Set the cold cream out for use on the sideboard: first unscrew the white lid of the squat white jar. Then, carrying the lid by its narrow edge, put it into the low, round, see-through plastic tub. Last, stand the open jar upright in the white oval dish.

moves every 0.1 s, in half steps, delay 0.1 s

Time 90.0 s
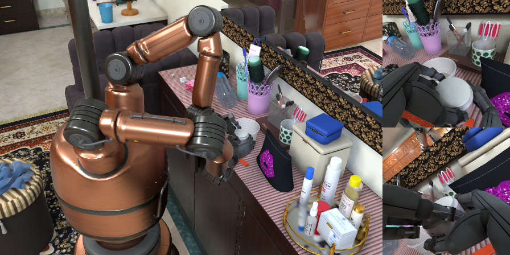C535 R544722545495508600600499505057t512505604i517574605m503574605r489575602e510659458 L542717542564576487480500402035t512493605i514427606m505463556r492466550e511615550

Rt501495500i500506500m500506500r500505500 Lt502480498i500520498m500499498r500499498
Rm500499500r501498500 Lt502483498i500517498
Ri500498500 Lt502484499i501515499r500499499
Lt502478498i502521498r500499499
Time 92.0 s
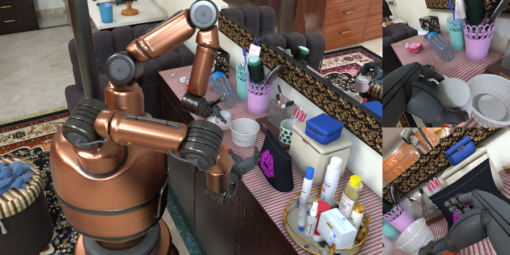C535 R545720521495508600600499505077t513495604i517584605m503584605r490584602e505654443 L529718577564576511517500402036t513493605i512427605m505462552r492464547e511615567

R499500484 L489518596500466500500
L492516588500470500500
L494512570500476500500
L495510546500484500500
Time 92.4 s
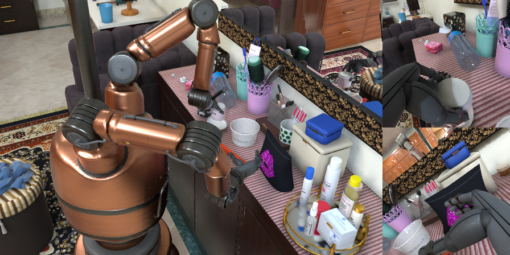C535 R545720517495508600600499505077t513495604i517584605m503584605r490584602e504653441 L526721598559576527541500409036t513493605i512427605m505462552r492464547e510616577

L497506526502490500500
hold
L500502502500500500500
hold
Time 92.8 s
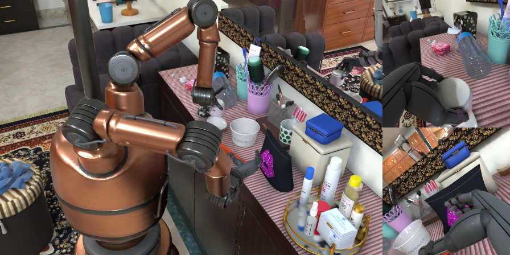C535 R545720517495508600600499505077t513495604i517584605m503584605r490584602e504653441 L526722605557576532549500413036t513493605i512427605m505462552r492464547e509617580

hold
L500508498
L500518498t501476497i503524497
L500532498
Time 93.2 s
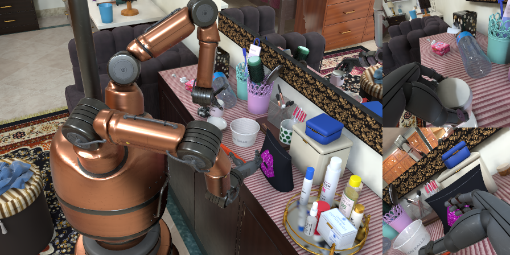C535 R545720517495508600600499505077t513495604i517584605m503584605r490584602e504653441 L526723605557576532549500413036t513493605i512427605m505462552r492464547e509618580

L500542498
L500544498
L502540498t502475496i502526496
L500532500t503474496
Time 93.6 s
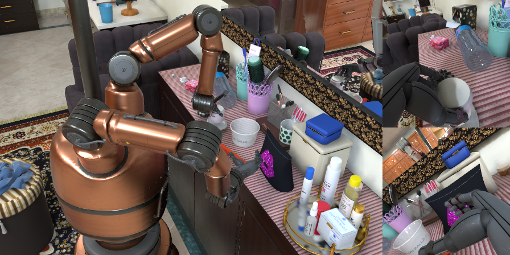C535 R545720517495508600600499505077t513495604i517584605m503584605r490584602e504653441 L526731604557576532549500413036t512493605i513427605m505462552r492464547e514626579

L498524500t502480498i501520498
L498516500t500493500i500507500
L500508500t500501500i500499500
L500504500t500503500i501497500
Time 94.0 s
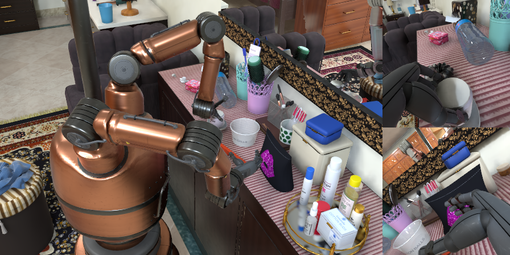C535 R545720517495508600600499505077t513495604i517584605m503584605r490584602e504653441 L526736604557576532549500413037t512494605i513427605m505462552r492464547e516631579

Lt500505500i501495500
Lt500509500i500492500m500501504r500501504
Lt500507500i499494500m500500505
Lt501504500i500498500m500499506r500501504
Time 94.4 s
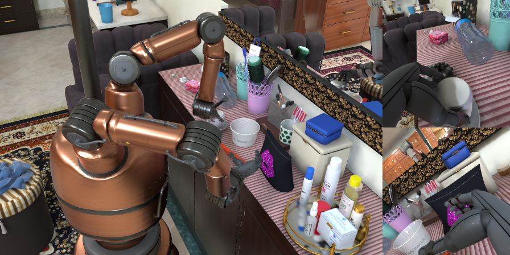C535 R545720517495508600600499505077t513495604i517584605m503584605r490584602e504653441 L526736604557576532549500413045t512499605i513421605m505463553r492464547e516631579

Li500501500m500500507r500501505
L496500499i500501500
L495494497m500501506r500501504
L491482494m500500503
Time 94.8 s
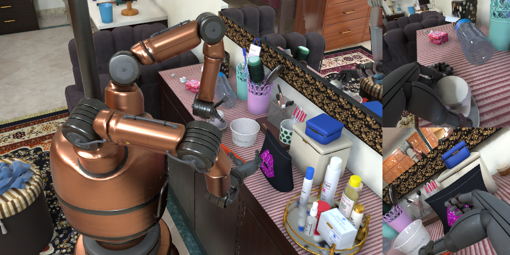C535 R545720517495508600600499505077t513495604i517584605m503584605r490584602e504653441 L526736604557576532549500413050t512503605i513419605m505463561r492466553e516631579

L486466491m500500501
L482448490m500500499
L482434490e460426506
Re501492504 L482426490
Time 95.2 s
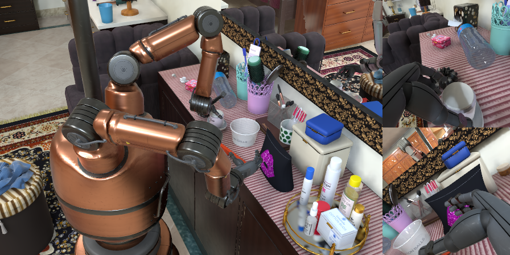C535 R545720517495508600600499505077t513495604i517584605m503584605r490584602e504653441 L523729602557576531549500413049t513503605i513419605m505463563r492466555e513624579

L484424491
L487440493
L491462494
L495482497
